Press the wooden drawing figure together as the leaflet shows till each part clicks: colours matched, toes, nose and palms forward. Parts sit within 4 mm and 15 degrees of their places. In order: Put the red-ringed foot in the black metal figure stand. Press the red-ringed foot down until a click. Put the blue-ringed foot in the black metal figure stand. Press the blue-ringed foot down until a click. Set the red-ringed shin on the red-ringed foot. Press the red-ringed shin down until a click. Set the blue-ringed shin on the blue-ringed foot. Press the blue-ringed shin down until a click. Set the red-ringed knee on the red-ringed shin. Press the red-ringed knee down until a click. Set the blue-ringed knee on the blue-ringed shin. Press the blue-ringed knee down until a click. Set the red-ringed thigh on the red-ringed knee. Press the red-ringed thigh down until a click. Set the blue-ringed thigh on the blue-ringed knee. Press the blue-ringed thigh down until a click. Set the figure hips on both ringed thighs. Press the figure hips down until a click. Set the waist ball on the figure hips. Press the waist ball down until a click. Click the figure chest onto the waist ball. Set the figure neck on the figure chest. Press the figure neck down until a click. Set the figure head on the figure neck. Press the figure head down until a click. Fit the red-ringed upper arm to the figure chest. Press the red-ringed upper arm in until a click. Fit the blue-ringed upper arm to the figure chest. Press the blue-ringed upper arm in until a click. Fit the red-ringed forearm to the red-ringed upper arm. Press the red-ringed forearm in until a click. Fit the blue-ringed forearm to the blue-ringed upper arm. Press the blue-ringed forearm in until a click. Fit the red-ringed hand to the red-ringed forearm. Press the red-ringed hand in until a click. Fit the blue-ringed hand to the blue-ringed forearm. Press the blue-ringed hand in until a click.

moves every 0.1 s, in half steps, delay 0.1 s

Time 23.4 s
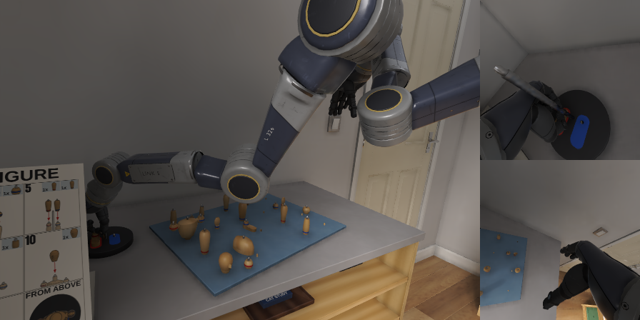C513 R580503458500600500481500598096t515488623i521606624m504606625r487607622l472604602e570501378 L405588407503599514597501475000t518465605i519447607m507456574r490460566l479461560e503531372

R500500500 L508528497t501495499i501503498m500500497l501500497
Lt500496500m500500497r500500497
Lm500500497r500500497l501500497
Lm500500497r500500497
L506522498t500497500i500503499
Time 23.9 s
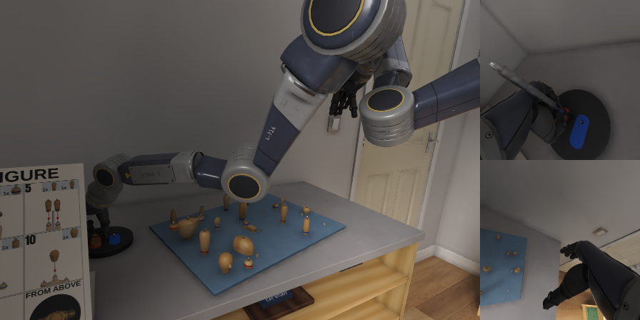C513 R580503458500600499481500598096t515488623i521606624m504606625r487607622l472604602e570501378 L405588407502599514597501475000t518464604i520446606m507456570r490460562l479461556e503531372

L505510497t500499500i500501500m500500501r500500501l500500501
L504498495t500501500i500499500m500500502
L504490495t500503500i500498500
L505482497r500500501l500500501
L505470497501498502500
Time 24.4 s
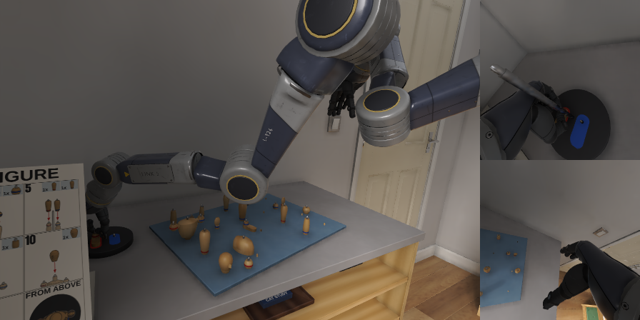C513 R579503458500600499481501598096t515488623i521606624m504606625r487607622l472604602e570501378 L406587407504599513597499475001t518466604i519444606m507456571r490460563l479461557e504531372

L510462496501496502500t500500501i499496501m500500502r500500502l500500502
L521458492502492499500t500500502m500500503
L535458487502486499500t500504502i499492501r500500502l500500502
L551464487502482499500t499509502i498490501
L563468484503478501500t499508502r500499501
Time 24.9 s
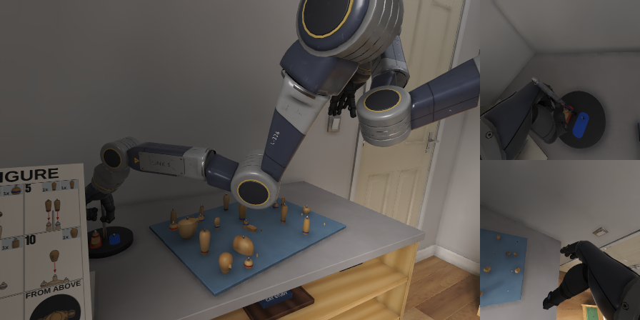C513 R579503458500600499481501598096t515488623i521606624m504606625r487607622l472604602e570501378 L411577405502599515599500483006t518469606i518438607m507456574r490460565l479461559e509533372

L576470482504474500500t499505500
L586472483503470498500
L591478487503468498500
L593482490506466498500
L593486493506466498500
